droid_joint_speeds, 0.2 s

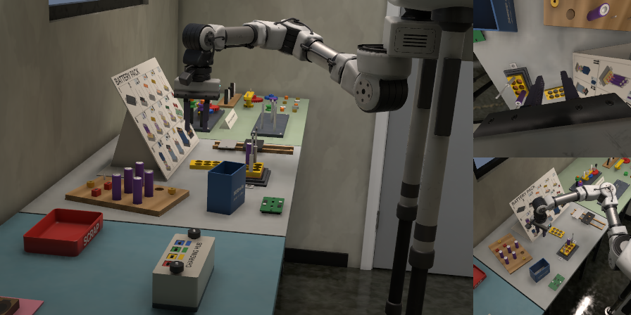R joints 52 104 -83 111 -74 91 -34, 693 43 154, 0 1 -100, 100 6 0, 34. Torso joints 589. Base. Camera 381 1662 548, 12 -95 -28, -99 -14 4

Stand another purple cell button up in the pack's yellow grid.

[-0.74, -0.08, -0.26, -0.84, -0.12, 0.01, -0.24, 0.68, 0.000, 0.000, 0.000, 0.00]
